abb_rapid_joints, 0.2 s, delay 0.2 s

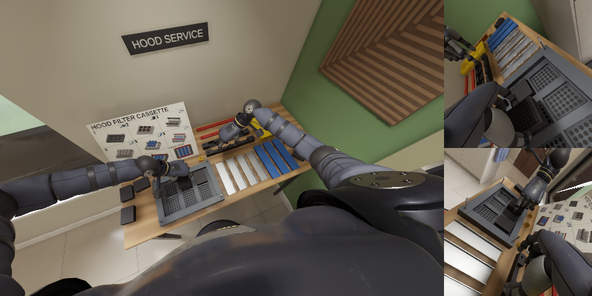R joints 30 36 -37 90 79 -79 -67, 476 -170 138, 0 0 -100, -7 100 0, 42, tips 15 8 124, 15 86 125, 6 44 74, -10 40 66, -22 39 60. L joints 66 39 -109 103 66 -32 -17, 408 77 80, 7 11 -99, -7 99 10, 33, tips 15 -14 124, 16 -78 126, 6 -45 62, -10 -42 56, -22 -42 51. Torso joints 930. Base. Head -18 58. Camera 116 -23 747, 50 -16 -85, -31 -95 0
T_ROB_R: MoveAbsJ [29.7,36.1,-36.8,89.8,78.7,-79.5,-67.0], vmax, fine, tool0;
T_ROB_R: g_MoveTo 41.8;
T_ROB_R: Set_thumb [14.8,7.8,124.4];
T_ROB_R: Set_index [14.8,85.7,125.2];
T_ROB_R: Set_middle [6.3,43.6,74.4];
T_ROB_R: Set_ring [-10.0,40.2,66.4];
T_ROB_R: Set_little [-21.6,38.7,59.9];
T_ROB_L: MoveAbsJ [65.7,39.0,-108.8,103.1,65.9,-31.9,-16.8], vmax, fine, tool0;
T_ROB_L: g_MoveTo 33.1;
T_ROB_L: Set_thumb [15.1,-13.7,124.4];
T_ROB_L: Set_index [15.6,-78.3,125.7];
T_ROB_L: Set_middle [6.2,-45.3,62.3];
T_ROB_L: Set_ring [-9.9,-42.0,56.0];
T_ROB_L: Set_little [-21.8,-41.6,50.8];
Set_torso [930.1];
Set_base [0.0,0.0,0.0];
Set_head [-18.1,58.0];

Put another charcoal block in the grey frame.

T_ROB_R: g_MoveTo 41.5;
T_ROB_R: Set_thumb [15.3,7.7,123.8];
T_ROB_R: Set_index [14.8,85.3,125.0];
T_ROB_R: Set_middle [6.2,43.6,74.8];
T_ROB_R: Set_ring [-10.1,41.0,65.9];
T_ROB_R: Set_little [-21.4,38.7,60.1];
T_ROB_L: MoveAbsJ [64.6,38.1,-108.6,102.0,64.0,-31.7,-15.7], vmax, fine, tool0;
T_ROB_L: g_MoveTo 17.6;
T_ROB_L: Set_thumb [16.1,-29.4,122.4];
T_ROB_L: Set_index [16.9,-62.6,123.5];
T_ROB_L: Set_middle [6.3,-44.5,62.9];
T_ROB_L: Set_ring [-10.4,-41.5,56.6];
T_ROB_L: Set_little [-21.4,-41.6,50.7];
Set_head [-18.2,57.9];
